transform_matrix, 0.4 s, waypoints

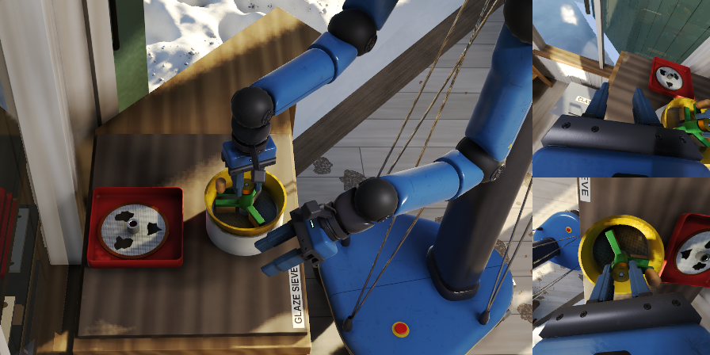R 540 141 146, 0 0 -100, 99 15 0, 29. L 552 356 204, 84 0 -55, 0 -100 0, 43. Camera 831 1218 1507, -19 -61 -77, -97 23 6
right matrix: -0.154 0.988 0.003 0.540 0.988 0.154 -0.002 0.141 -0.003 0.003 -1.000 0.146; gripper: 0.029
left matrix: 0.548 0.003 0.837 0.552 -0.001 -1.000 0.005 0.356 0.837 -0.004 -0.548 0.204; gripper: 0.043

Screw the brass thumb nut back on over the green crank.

right matrix: -0.162 0.987 0.003 0.540 0.987 0.162 -0.003 0.141 -0.003 0.002 -1.000 0.145; gripper: 0.040
left matrix: 0.548 0.003 0.836 0.552 -0.001 -1.000 0.005 0.356 0.836 -0.004 -0.548 0.203
